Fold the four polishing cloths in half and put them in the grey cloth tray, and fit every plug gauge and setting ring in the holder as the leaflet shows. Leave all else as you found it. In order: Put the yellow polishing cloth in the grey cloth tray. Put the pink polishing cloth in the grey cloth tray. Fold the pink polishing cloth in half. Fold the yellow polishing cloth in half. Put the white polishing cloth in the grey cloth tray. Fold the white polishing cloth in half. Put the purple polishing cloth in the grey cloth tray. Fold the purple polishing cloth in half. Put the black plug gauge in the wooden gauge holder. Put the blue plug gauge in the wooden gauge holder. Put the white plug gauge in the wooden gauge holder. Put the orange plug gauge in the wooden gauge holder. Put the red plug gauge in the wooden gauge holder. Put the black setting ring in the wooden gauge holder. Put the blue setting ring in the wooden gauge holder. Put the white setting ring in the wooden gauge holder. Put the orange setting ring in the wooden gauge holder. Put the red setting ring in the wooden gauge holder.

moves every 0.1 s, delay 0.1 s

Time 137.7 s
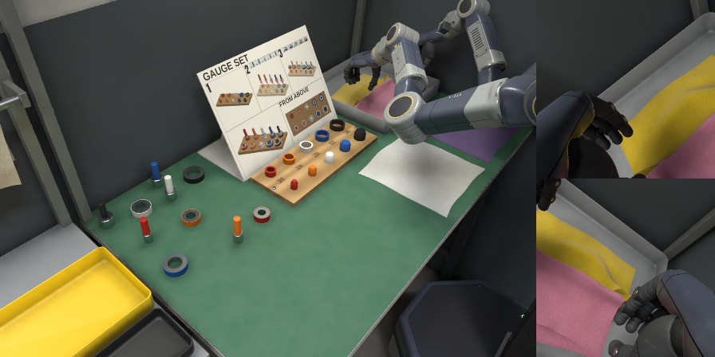C541 R622667581497600496426501568016t515531624i521562625m504562625r487562621l472565609e654657504 L577670560504599513564508424042t515482624i521425625m504425626r487425622l473423609e581637456

L504491494500499499500
L503495496500499499500
hold
hold
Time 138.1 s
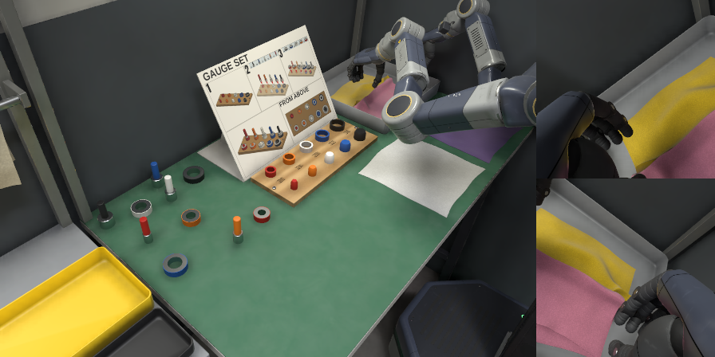C541 R622667581497600496426501568016t515531624i521562625m504562625r487562621l472565609e654657504 L578667558505599513566506425042t515482624i521425625m504425626r487425622l473423609e579636456

hold
B498503500
B492510500
B484520500
B477529500
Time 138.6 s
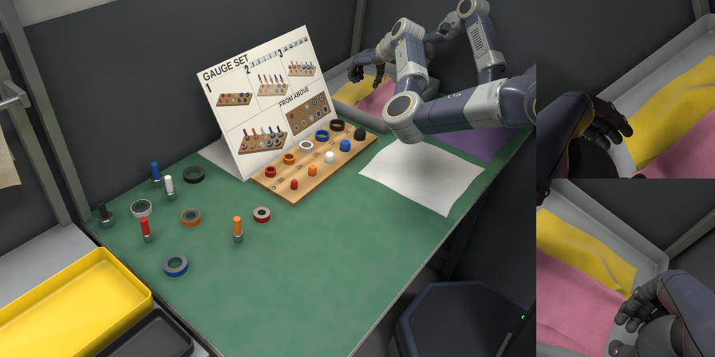C541 R622667578497600495426501568016t515531624i521562625m504562625r487562621l472565609e654657498 L578667556505599512566506425042t515482624i521425625m504425626r487425622l473423609e579636450

B472537500
B467543500
B464548500
B462550500
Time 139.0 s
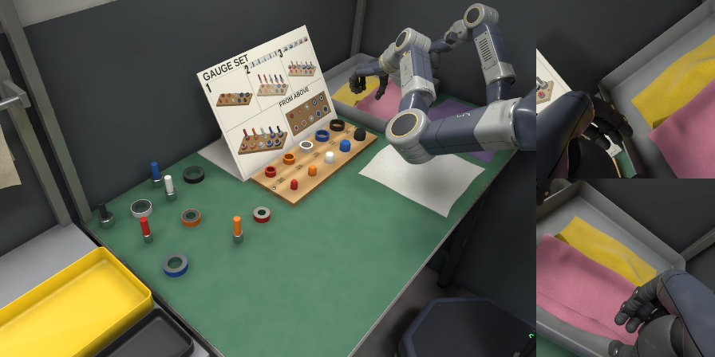C541 R620666555497600496426501568016t515531624i521562625m504562625r487562621l472565609e652657476 L576667533505599512566506425042t515482624i521425625m504425626r487425622l473423609e577636427

B461551500
B461550500
B464547500
B468543500
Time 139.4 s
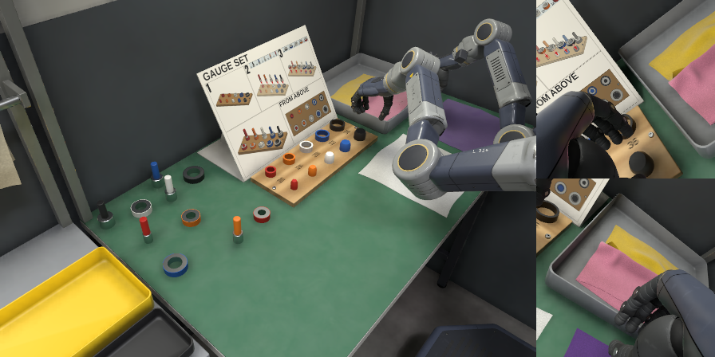C541 R618666528497600496426501568016t515531624i521562625m504562625r487562621l472565609e650657448 L574667505505599513566506425042t515482624i521425625m504425626r487425622l473423609e575636400

B472536500
B478529500
B485520500
B492511500
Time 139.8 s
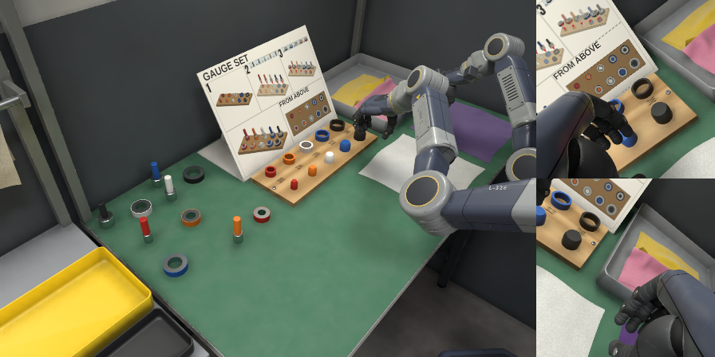C541 R616666509497600496426501568016t515531624i521562625m504562625r487562621l472565609e648657432 L572667486505599513566506425042t515482624i521425625m504425626r487425622l473423609e573636384

hold
hold
hold
hold
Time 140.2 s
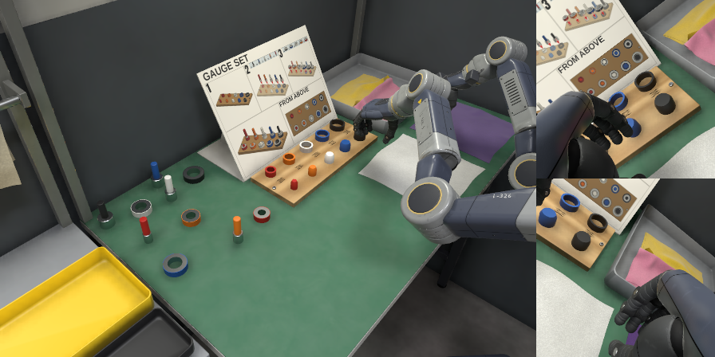C541 R616667508497600496427501568016t515531624i521562625m504562625r487562621l472565609e648657431 L572667485505599512566506425042t515482624i521425625m504425626r487425622l473423609e573636383

hold
hold
hold
hold
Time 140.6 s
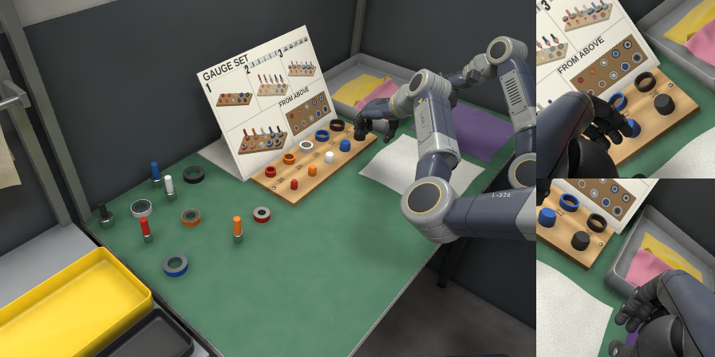C541 R616666507497600496426501568016t515531624i521562625m504562625r487562621l472565609e648657431 L572667485505599513566506425042t515482624i521425625m504425626r487425622l473423609e573636382

hold
hold
R502500497500499500500t500492500i500508500m500509500r500509500l500509500 L503500495t500508500i500492500m500492500r500492500l500491500
R503502494500498500500t500483500i500517500m500517500r500514500l500513500 L507501491t500510500i500490500m500490500r500489500l500492501
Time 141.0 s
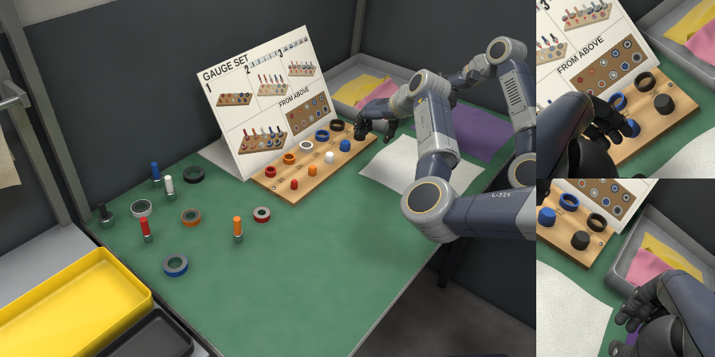C541 R616667507497600496426501568016t515531624i521562625m504562625r487563621l472565609e648657431 L572667485505599512566506425042t515482624i521424625m504425626r487424622l473422609e573636382

R505505492500497501500t500478500i500522500m500517500r500521500l500521500 L510503487499500500500r500491500
R506507490500495501500m500516500r500516500l501515500 L513505484498500500500l500498500
R507509489500494501500 L516506480498501500500l500498500
R508510488500494501500l501503499 L518507478498501500500m500499500
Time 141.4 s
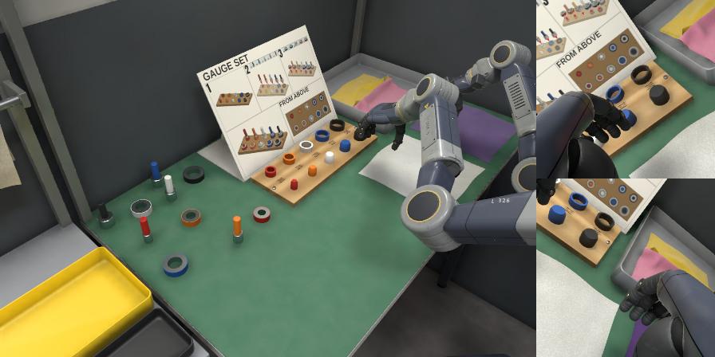C541 R618669505497600496423500564056t515511624i521583626m504580626r487582622l472585610e651659429 L576668480505599511566505425061t515491624i521415626m504415626r487414622l472414610e573639380

R508512488500495501500 L519507477498500500500
R506514489500495501500 L519507477497500500500e501509490
R504516492500496501500 L519509478497501501500e500508490
R503518495 L517512480
